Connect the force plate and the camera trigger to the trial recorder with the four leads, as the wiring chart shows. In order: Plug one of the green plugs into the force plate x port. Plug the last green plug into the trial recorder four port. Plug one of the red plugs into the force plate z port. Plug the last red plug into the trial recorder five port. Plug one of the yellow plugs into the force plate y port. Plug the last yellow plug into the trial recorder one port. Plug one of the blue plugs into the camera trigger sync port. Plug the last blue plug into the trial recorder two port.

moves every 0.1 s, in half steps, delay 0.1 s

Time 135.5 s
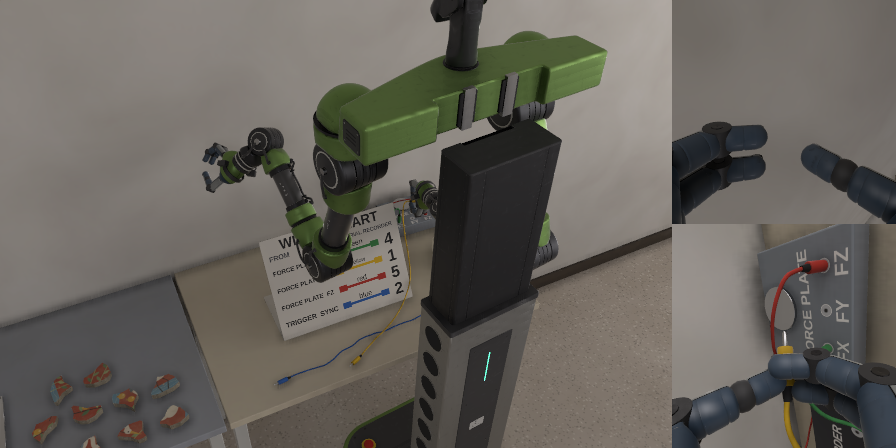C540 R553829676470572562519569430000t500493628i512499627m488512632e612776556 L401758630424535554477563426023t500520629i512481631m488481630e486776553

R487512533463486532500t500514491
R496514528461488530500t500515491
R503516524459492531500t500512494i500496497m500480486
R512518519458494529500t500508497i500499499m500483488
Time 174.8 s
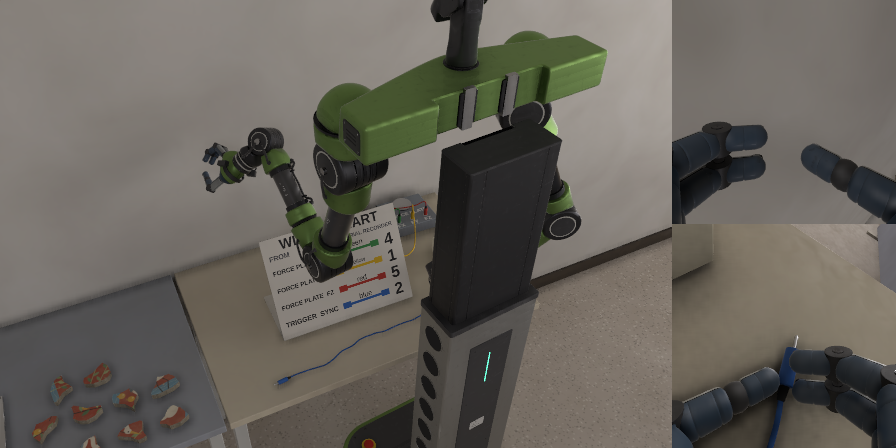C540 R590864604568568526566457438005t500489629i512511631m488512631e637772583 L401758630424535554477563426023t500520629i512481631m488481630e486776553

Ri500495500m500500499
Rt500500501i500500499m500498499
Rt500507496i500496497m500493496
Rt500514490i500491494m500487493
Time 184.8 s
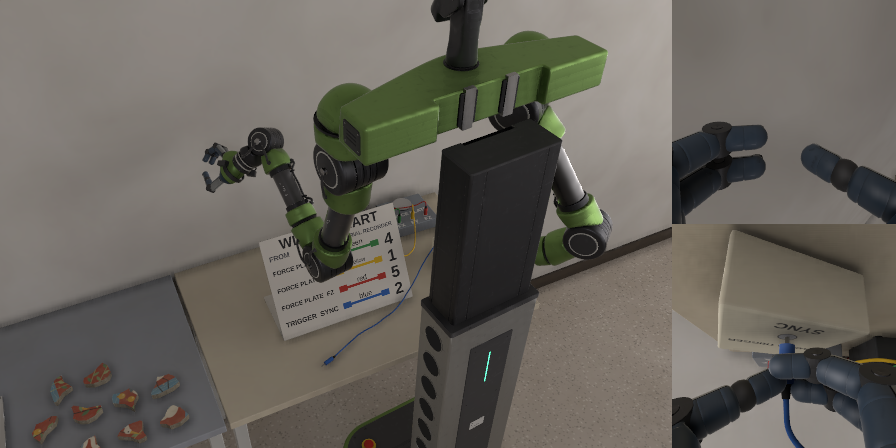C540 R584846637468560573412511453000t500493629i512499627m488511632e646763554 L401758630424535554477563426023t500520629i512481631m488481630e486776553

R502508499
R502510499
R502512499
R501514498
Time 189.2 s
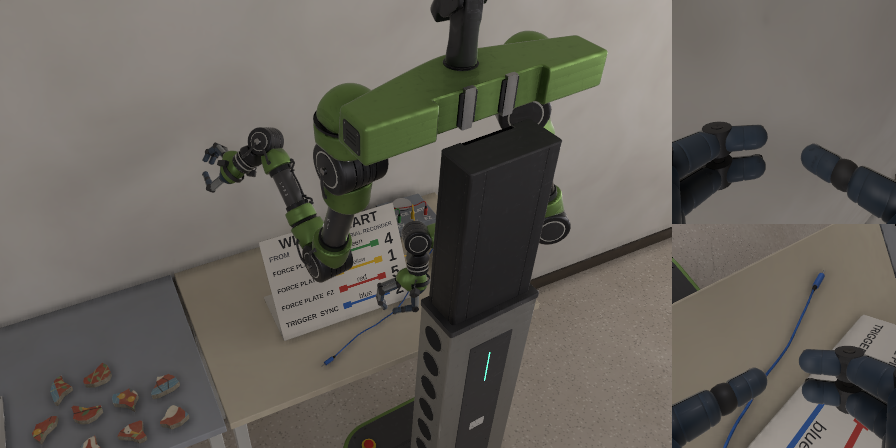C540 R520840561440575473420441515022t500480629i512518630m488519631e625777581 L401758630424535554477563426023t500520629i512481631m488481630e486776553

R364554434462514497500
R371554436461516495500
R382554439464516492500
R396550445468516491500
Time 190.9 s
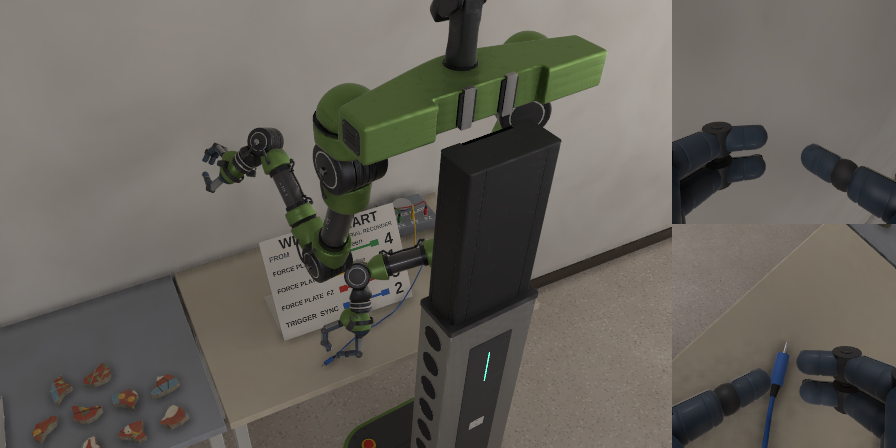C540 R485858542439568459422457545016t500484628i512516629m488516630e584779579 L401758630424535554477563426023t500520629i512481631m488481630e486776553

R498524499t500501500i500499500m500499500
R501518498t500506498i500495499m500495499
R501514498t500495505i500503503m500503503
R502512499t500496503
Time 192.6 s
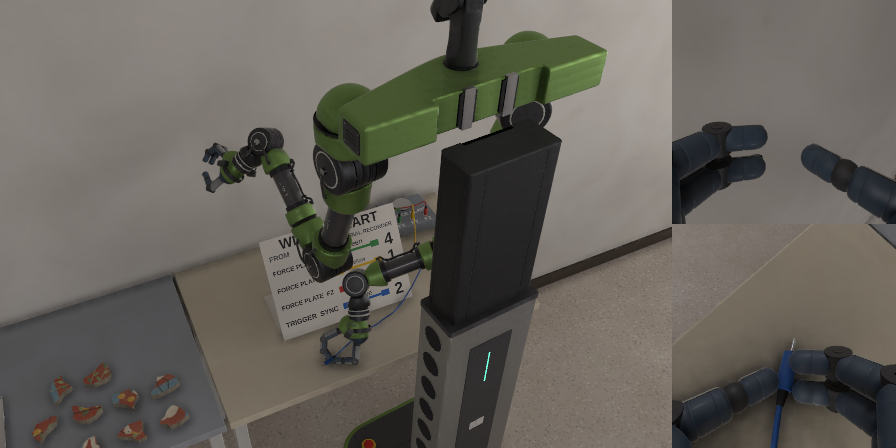C540 R484864541439568459422457546005t500489629i512511631m488512631e581779579 L401758630424535554477563426023t500520629i512481631m488481630e486776553

Ri500495500m500500499
Rt500502499i500498499m500496498
Rt500510494i500494495m500490495
Rt500516488i500489492m500485491
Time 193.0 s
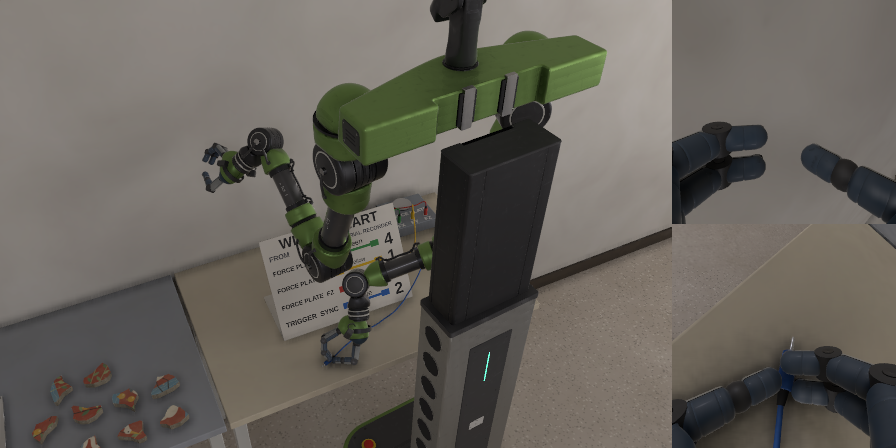C540 R484864541438568460422457546002t500490628i512506631m488512631e581779579 L401758630424535554477563426023t500520629i512481631m488481630e486776553

Rt500516487i500489492m500483489
Rt500515489i500492495m500481489
hold
hold
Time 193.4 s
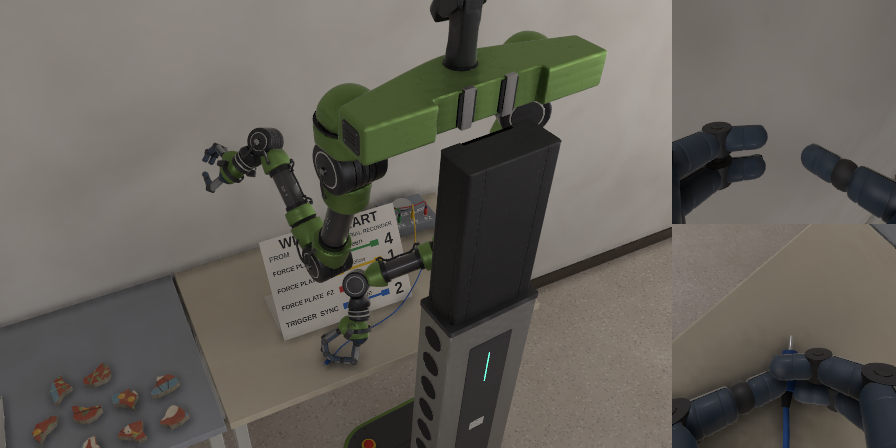C540 R484864541438568460422456545000t500493626i512500626m488512631e581779579 L401758630424535554477563426023t500520629i512481631m488481630e486776553

Rm500480488
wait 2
R502498499
R502492499
R504486499
R502480499t500512494i500496498m500482490
R504474499t500508496i500499499m500485491
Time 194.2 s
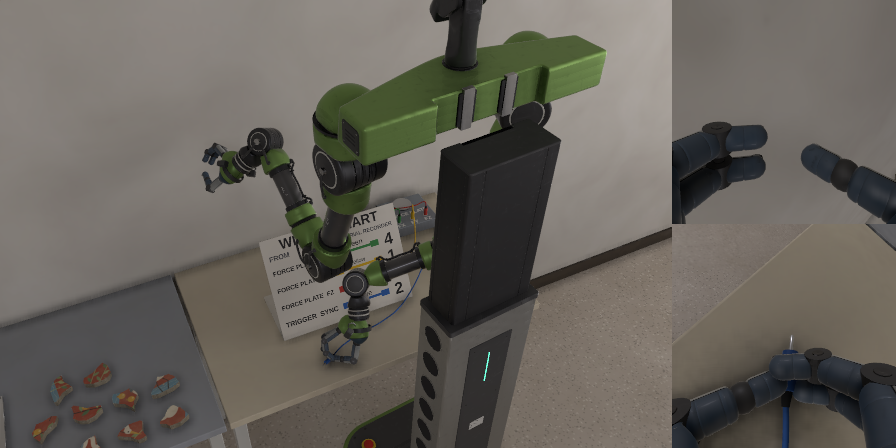C540 R484862541438568460422456545000t500493627i512500626m488512632e582779579 L401758630424535554477563426023t500520629i512481631m488481630e486776553

R502468499t500505499i500501501m500488493
R502464499t500505498
R502464499m500488493
R502466499
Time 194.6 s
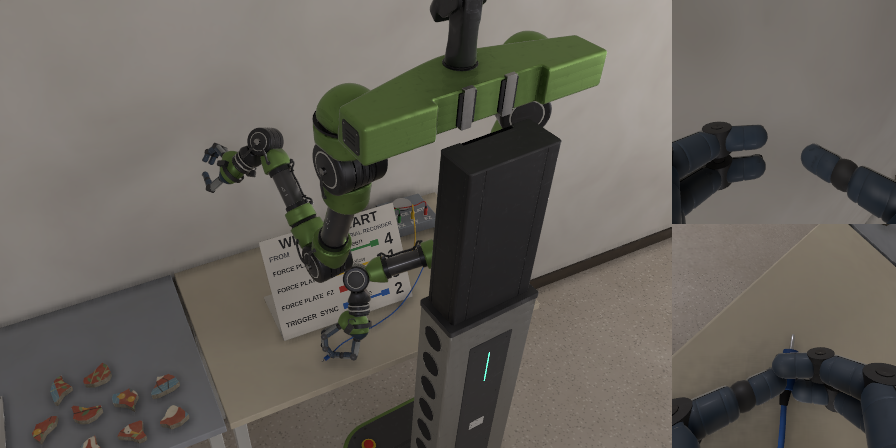C540 R484857542438568460422456545000t500493628i512502628m488512632e584779579 L401758630424535554477563426023t500520629i512481631m488481630e486776553

R502474499
hold
R501492498
hold
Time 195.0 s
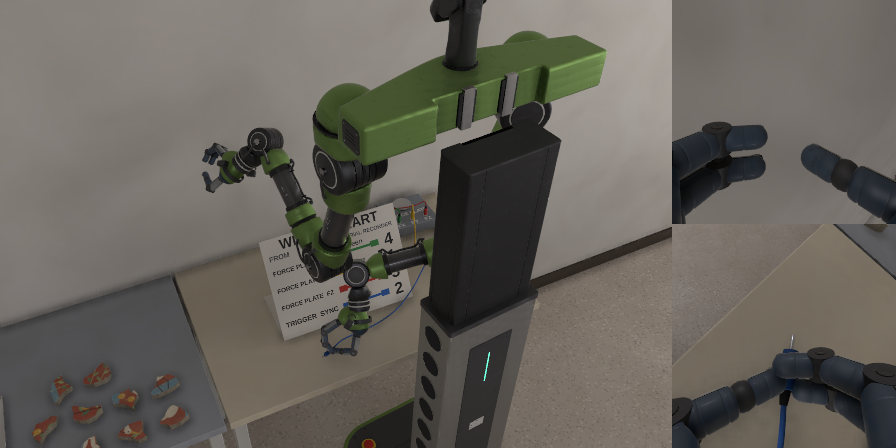C540 R484854542438568460422456545000t500493628i512502628m488512632e586779579 L401758630424535554477563426023t500520629i512481631m488481630e486776553

Rt500506497i500499499m500487492
hold
R504498501
R519492509496506495500
R541486517493514490500
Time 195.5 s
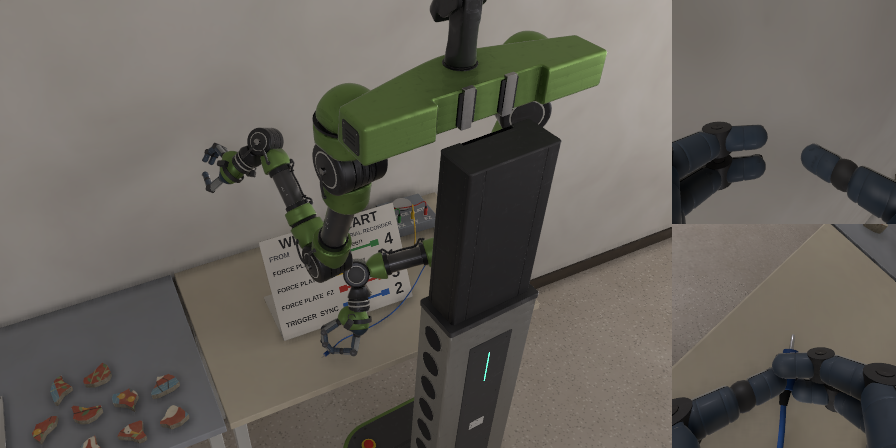C540 R484854541438568460422456546000t500493628i512502628m488512632e586779579 L401758630424535554477563426023t500520629i512481631m488481630e486776553

R567478530488524481500
R587474539484532475500
R598468544484538473500
R603466547483540472500t500508496i500497498m500485491
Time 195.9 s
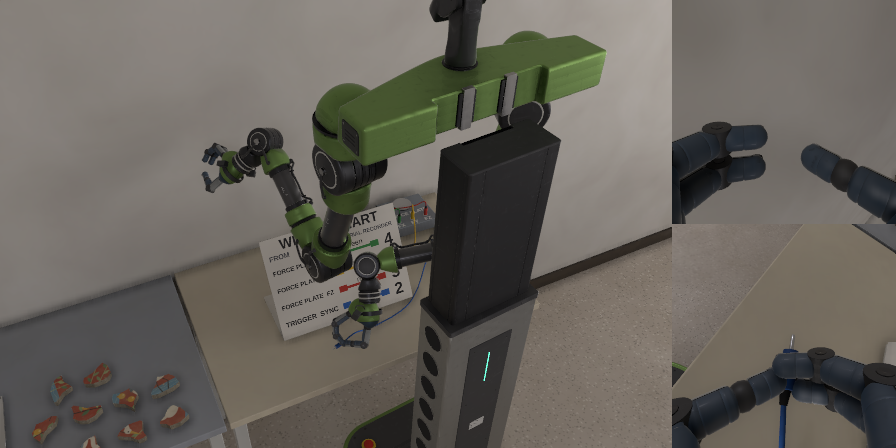C540 R496850547441572464426470560000t500493628i512502628m488512632e599780580 L401758630424535554477563426023t500520629i512481631m488481630e486776553

R608464548485540471500t500510494i500496497m500484490
R608464549485540471500t500512493i500494497m500482489
R606466550487542470500t500513491i500493496m500481487
R606466550489542470500t500515490i500493495m500479486
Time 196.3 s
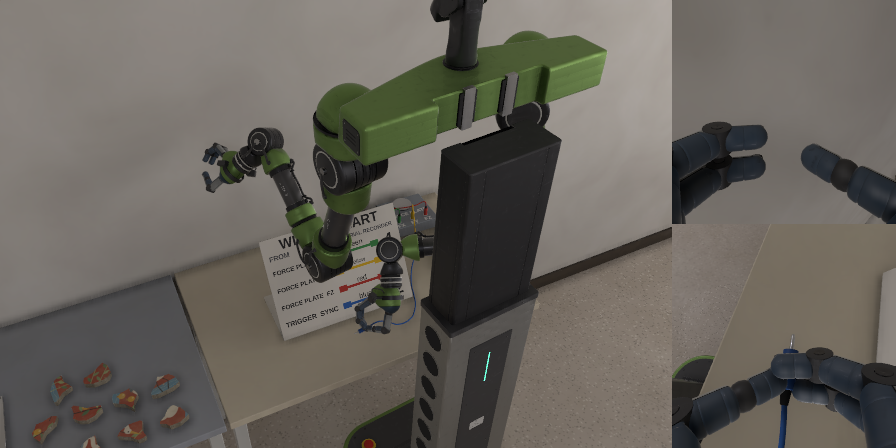C540 R511845555445578469436484575000t500493628i512500627m488512632e612780580 L401758630424535554477563426023t500520629i512481631m488481630e486776553

R605466551493542469500t500515489i500492494m500478485
R601466552495542470500t500516489
R597466553497544470500
R594468551500544471500
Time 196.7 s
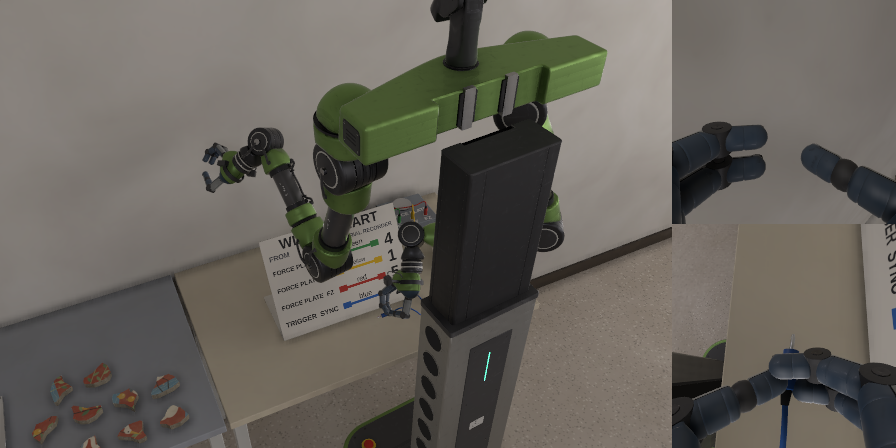C540 R529840565454586479456499590000t500494628i512499627m488512632e630775574 L401758630424535554477563426023t500520629i512481631m488481630e486776553

R591468553502544470500
R586470552502544472500
R580470554504544472500
R576470553506544471500
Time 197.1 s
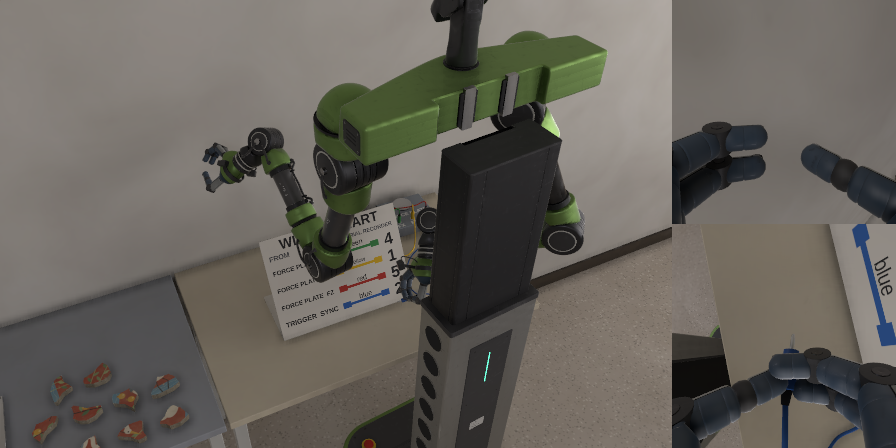C540 R543835574464593489479503598000t500494628i512499627m488512632e638770564 L401758630424535554477563426023t500520629i512481631m488481630e486776553

R570470554509546472500
R564470556509546472500
R561472557509546474500
R557472558512546476500
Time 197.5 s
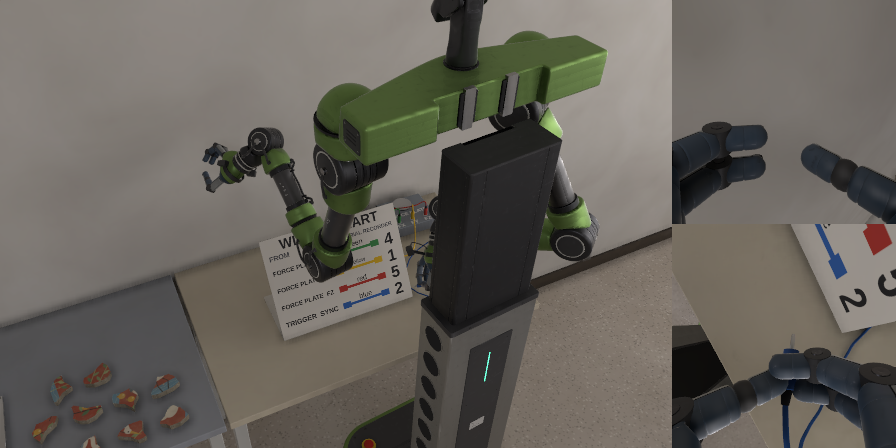C540 R554830583477597500504501600000t500494628i512499627m488512632e640767555 L401758630424535554477563426023t500520629i512481631m488481630e486776553

R553472561512546476500m500477484
R548472563512546478500
R543472567513548480500
R537472570513548480500
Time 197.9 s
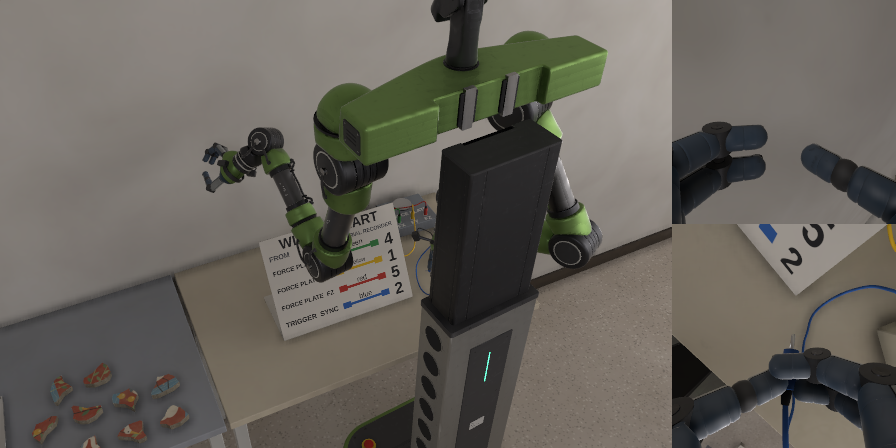C540 R562826594490599510529493595000t500494628i512499627m488512632e636766547 L401758630424535554477563426023t500520629i512481631m488481630e486776553

R533472576513548481500
R528472579512550484500t500513492i500494496m500478485
R521472586513550488500
R514472592512550490500t500511493i500495496m500480486
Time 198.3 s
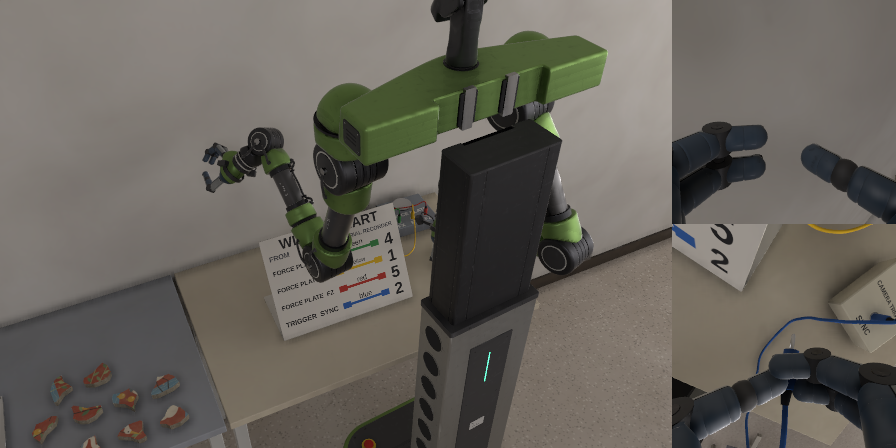C540 R566822606503598518553483583000t500494628i512499627m488512632e628768544 L401758630424535554477563426023t500520629i512481631m488481630e486776553

R506474598512550492500t500508496i500498498m500483488
R500474606511552495500t500505498i500500499m500484490
R490474614508552500500
R479474621505552503500
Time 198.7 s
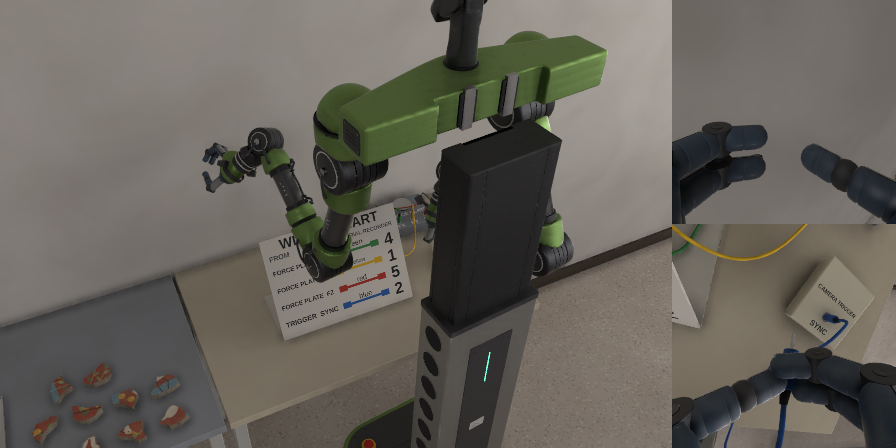C540 R567818623512597521573478565000t500493629i512501628m488512632e618773550 L401758630424535554477563426023t500520629i512481631m488481630e486776553

R464476627500550508500
R451478631497548511500
R433480628492544515500
R418482620487540519500
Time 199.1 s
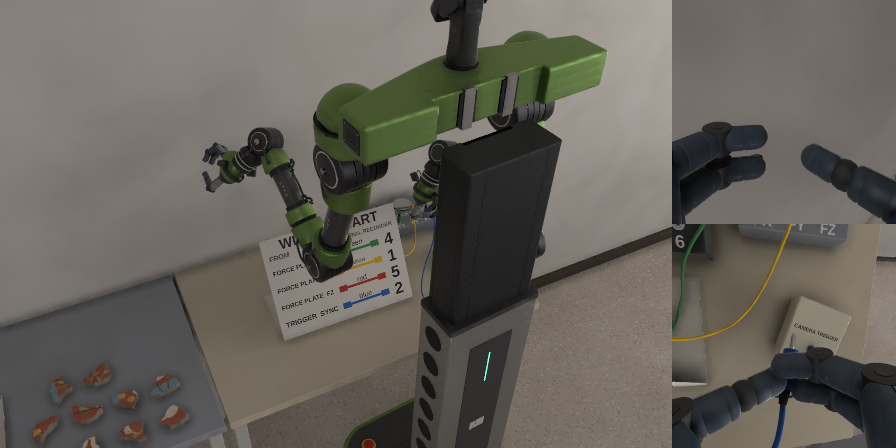C540 R560815643512598516589482543000t500493629i512501628m488512632e606779567 L401758630424535554477563426023t500520629i512481631m488481630e486776553

R400486607479534521500t500508496i500497498m500484489
R387488590473528522500t500510494i500496497m500482487
R372492569469522524500t500512493i500494496m500481486
R364494548464518525500t500513491i500493495m500479485
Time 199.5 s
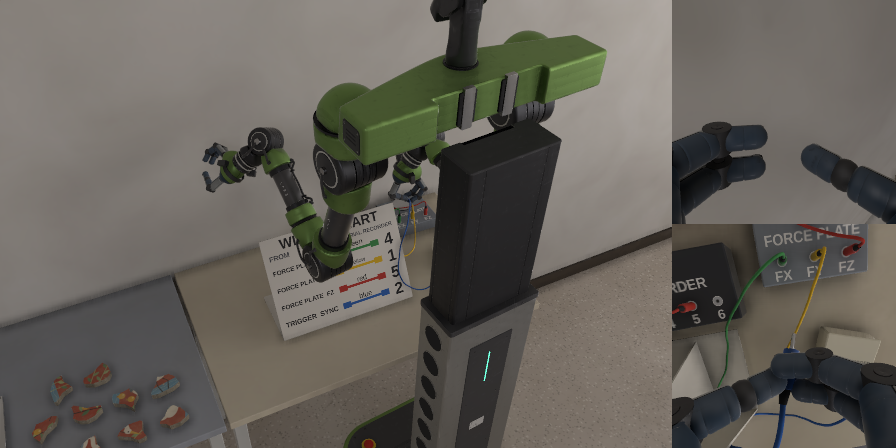C540 R545813657504600503595495530000t500493629i512500628m488512632e598780583 L401758630424535554477563426023t500520629i512481631m488481630e486776553

R357496525459516524500t500515490i500492495m500478484
R357500504457512523500t500516489i500492494m500477483
R358504483454510520500i500492494
R363510467451508518500
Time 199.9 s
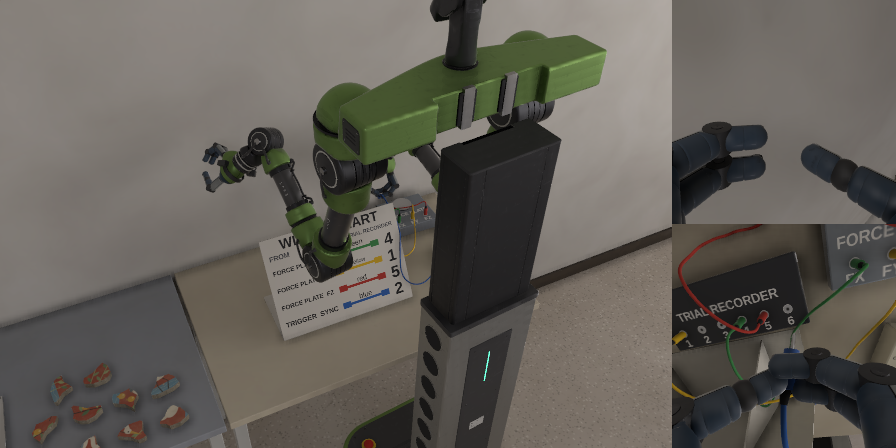C540 R522813661492598481597512520000t500494629i512499627m488512632e588778600 L401758630424535554477563426023t500520629i512481631m488481630e486776553

R368516455451508517500
R378524448451510517500
R390536445451512512500
R403550445453516510500
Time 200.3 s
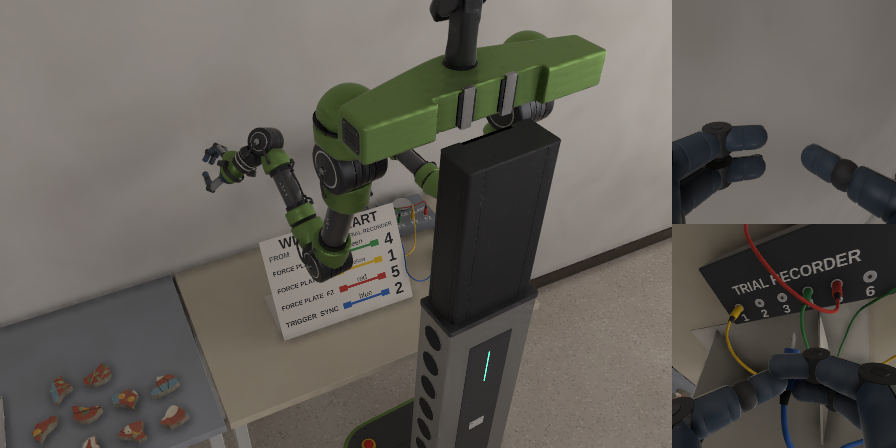C540 R501815654483588457596524511000t500494629i512499627m488512632e579774609 L401758630424535554477563426023t500520629i512481631m488481630e486776553

R424564454456518505500
R445574462463522502500
R465578473468524499500
R477578480474524497500
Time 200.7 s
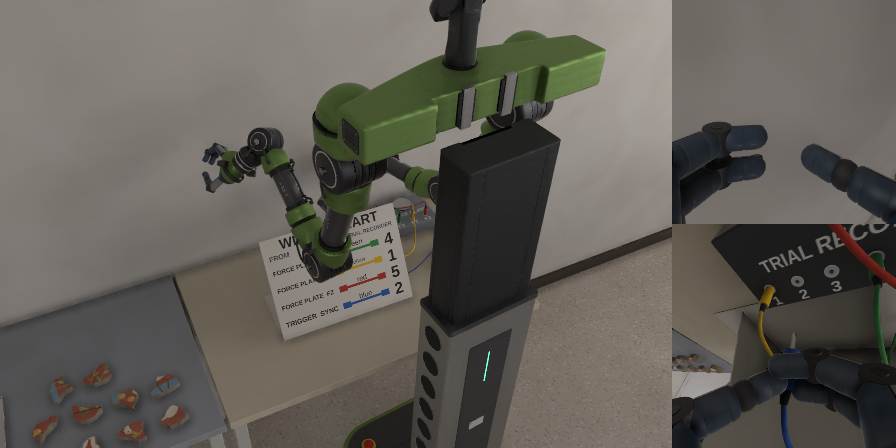C540 R489825647476575439596527495000t500494629i512499627m488512632e573770614 L401758630424535554477563426023t500520629i512481631m488481630e486776553

R487574485480522495500
R493566490484520494500
R498554492490518495500
R503542495492516494500t500514491i500493495
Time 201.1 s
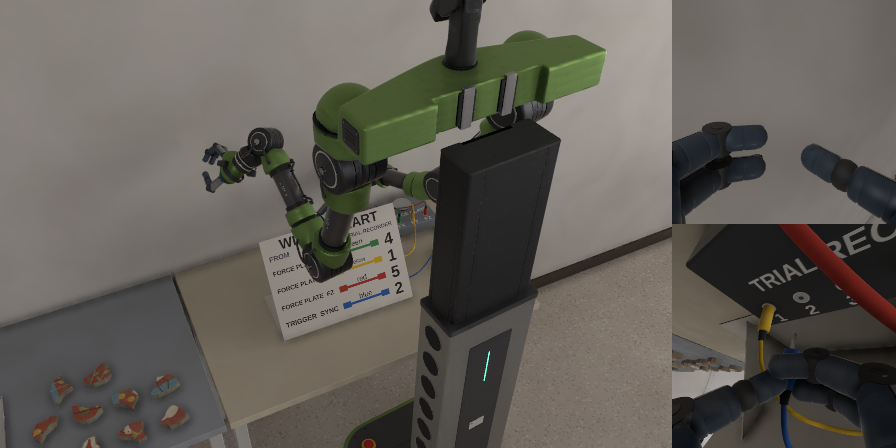C540 R486837645470568433595523480000t500494629i512499627m488512632e569768617 L401758630424535554477563426023t500520629i512481631m488481630e486776553

R503530497t500512493i500495496m500479485
R504520499497508497500t500509496i500497498m500481487
Rt500505498i500500499m500484489
R501504498
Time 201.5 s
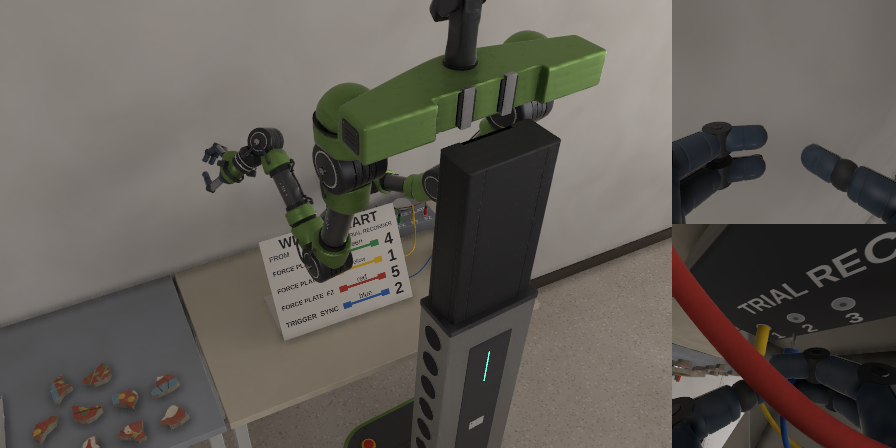C540 R486841645468567433595520474000t500493629i512499628m488512632e569767618 L401758630424535554477563426023t500520629i512481631m488481630e486776553

hold
R501500498
hold
hold
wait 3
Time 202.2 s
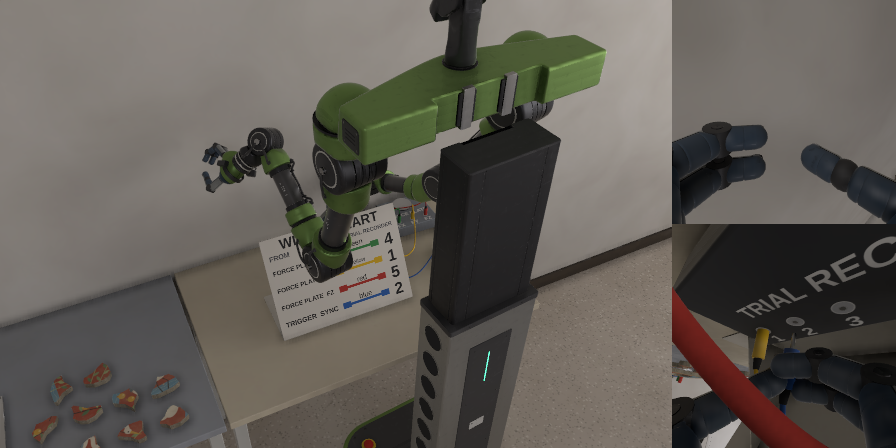C540 R486842645467567433594520474000t500493629i512500628m488512632e569767618 L401758630424535554477563426023t500520629i512481631m488481630e486776553

R504496499
hold
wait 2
R501502498499502502500
R501504496497506505500
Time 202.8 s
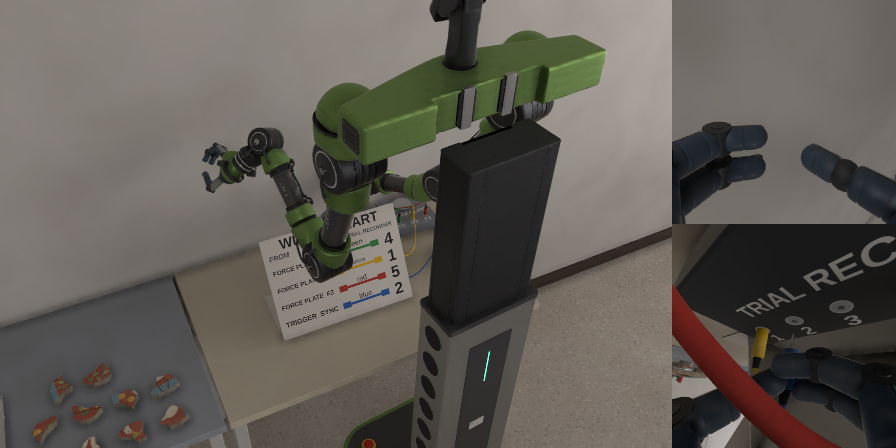C540 R486842645467567433594520474000t500493629i512500628m488512632e569768617 L401758630424535554477563426023t500520629i512481631m488481630e486776553

R502508493498506507500
R502508493497506505500
R503508495t500509494m500488494
R501508498
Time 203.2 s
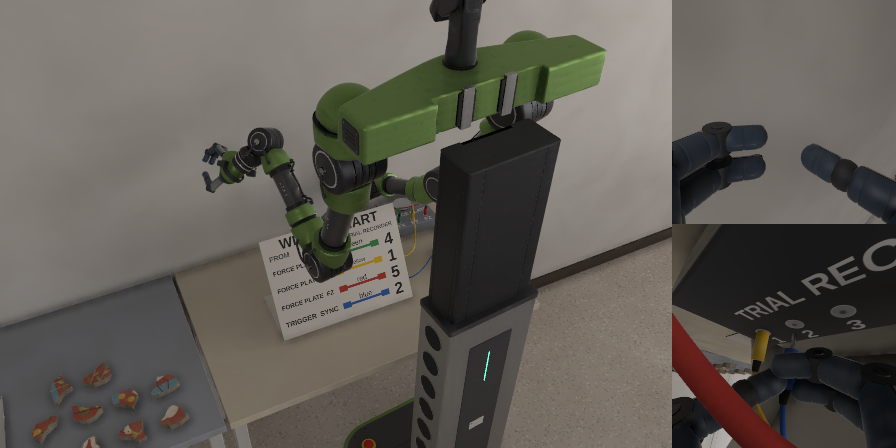C540 R486843644463565433593522470000t500493629i512501628m488512632e570768617 L401758630424535554477563426023t500520629i512481631m488481630e486776553

R501508498
R501508498
R501508498
R501508498
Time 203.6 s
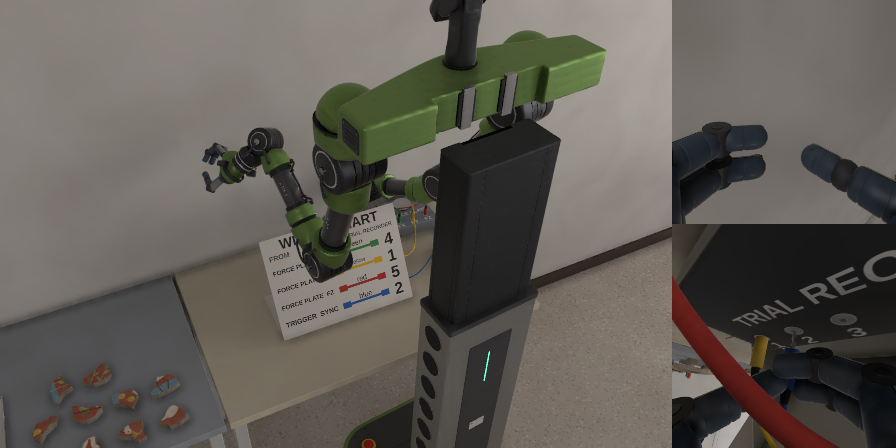C540 R486845644463565433593522470000t500494629i512501628m488512633e569767618 L401758630424535554477563426023t500520629i512481631m488481630e486776553

hold
hold
hold
Rt500510493i500497498m500486492
Rt500512491i500495497m500484491
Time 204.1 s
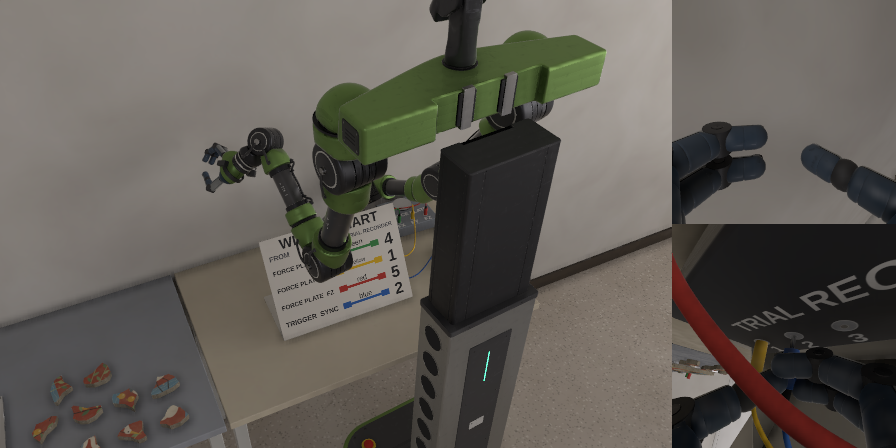C540 R486846644463565433593522470000t500494629i512501628m488512633e568767619 L401758630424535554477563426023t500520629i512481631m488481630e486776553

Rt500514490i500494496m500482490
R504500499t500516487i500492494m500480488
R504502499t500517486i500491494m500479487
R504504501
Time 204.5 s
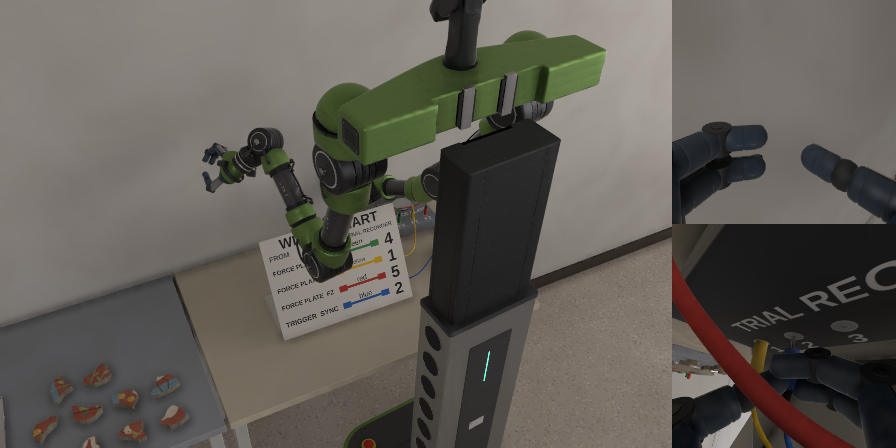C540 R486846644463565433593522470000t500494628i512499627m488512633e568767619 L401758630424535554477563426023t500520629i512481631m488481630e486776553

R504506501
R504506501
R504506499
R504506499
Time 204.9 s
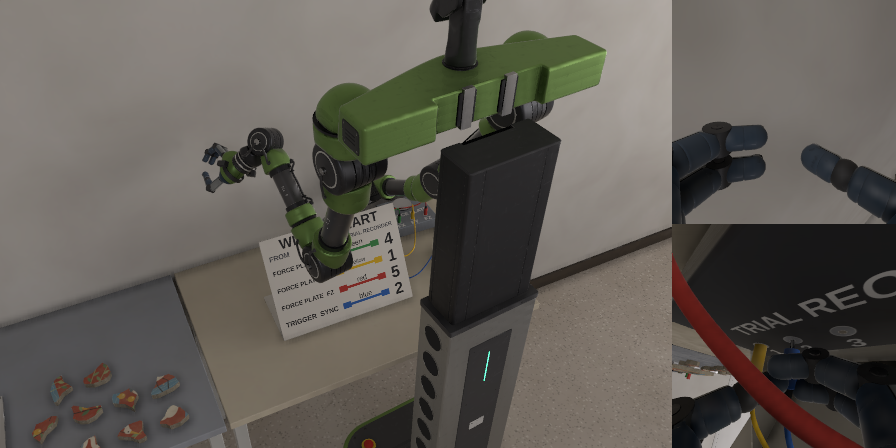C540 R486846644463565433593522470000t500494628i512498627m488512633e568766620 L401758630424535554477563426023t500520629i512481631m488481630e486776553

R504504499
R506506498
R506508498
R504510499
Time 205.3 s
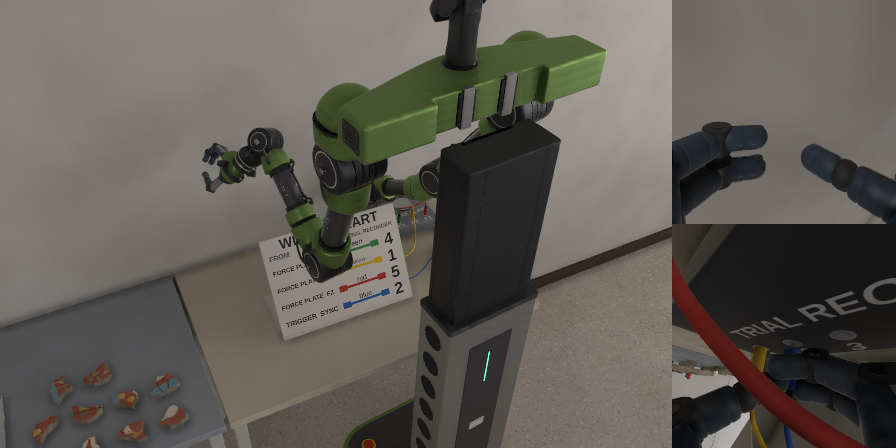C540 R486847644463565433593522470000t500494628i512498627m488512633e567765621 L401758630424535554477563426023t500520629i512481631m488481630e486776553

R504512499
R504512499
R505514496
R505514496
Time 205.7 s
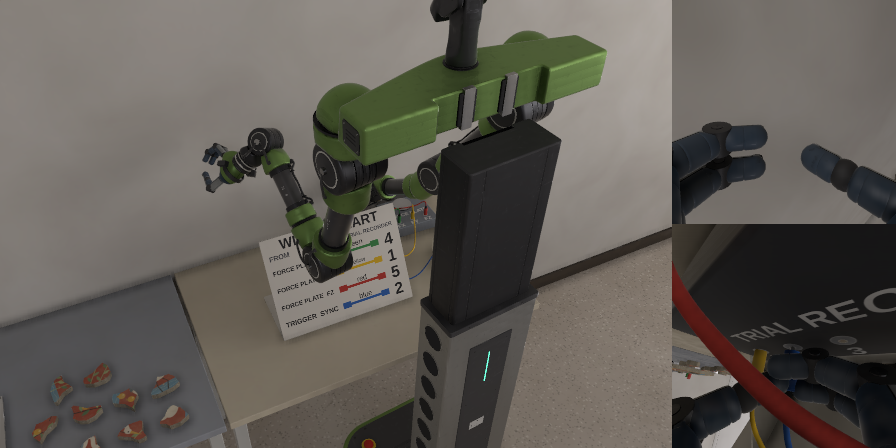C540 R486848645463564433593522470000t500494627i512498627m488512633e566763623 L401758630424535554477563426023t500520629i512481631m488481630e486776553

R505516496
hold
hold
hold
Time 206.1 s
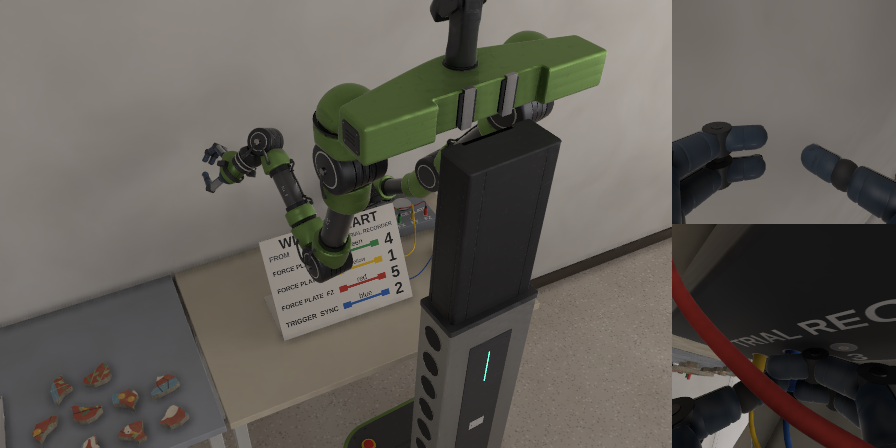C540 R486849645463564433593522470000t500494627i512498627m488513633e565762624 L401758630424535554477563426023t500520629i512481631m488481630e486776553

hold
hold
R505506496t500509494i500496497m500488494
R505502496t500499500i500499500m500499500
R503498497t500498500i500501500m500501500
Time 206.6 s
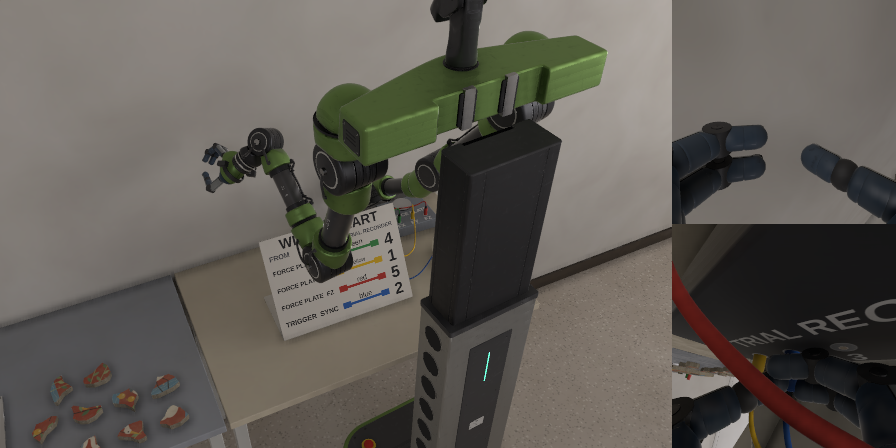C540 R486849645463564433593522470000t500494628i512498627m488512633e564762624 L401758630424535554477563426023t500520629i512481631m488481630e486776553

R501492498t500498500i500503500m500503500
R498484499t500497500i500504500m500504500
R499482498501500502500t500492500i500513501m500507499
R499480498t500491501i500514502m500508498
